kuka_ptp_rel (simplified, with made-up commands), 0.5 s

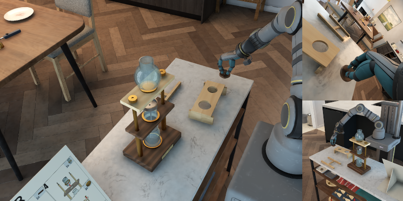R joints 69 48 10 90 49 33 -101, 384 -388 75, 1 0 -100, 100 -4 1, 10, tips 13 29 105, 18 50 105, 3 52 105. Torso joints 574. Base. Camera 117 589 843, 41 -60 -69, -85 -52 -5

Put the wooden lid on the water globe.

PTP_REL {A1 -5.24, A2 -18.82, A3 0.84, A4 10.69, A5 -4.86, A6 6.62, A7 8.01}
GRIP(0.0)
SET_thumb({thumb_x 0.0, thumb_y 3.2, thumb_z -1.4})
SET_index({index_x -0.4, index_y -2.7, index_z -0.9})
SET_middle({middle_x 0.7, middle_y -1.0, middle_z -0.1})
